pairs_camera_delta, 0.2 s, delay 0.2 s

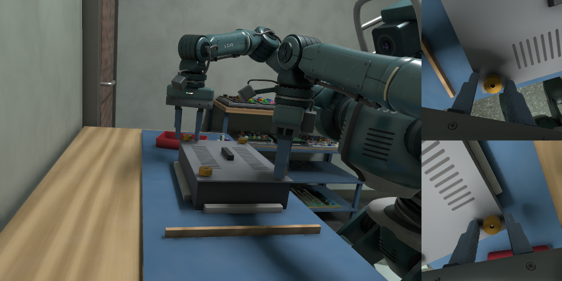R -58 -14 784, -10 96 25, -99 -11 2, 37. L 134 51 594, -10 96 24, 34 -20 92, 37. Base. Camera 272, 10 -96 -24

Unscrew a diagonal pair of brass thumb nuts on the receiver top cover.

R: position x=+0 y=+0 z=+0 rotation rx=-2.7 ry=+28.2 rz=+7.4 grip=-35 | L: position x=+0 y=+0 z=+0 rotation rx=-3.0 ry=+28.2 rz=+7.3 grip=-37 | base forward=+0 left=+0 turn_left=+0.0
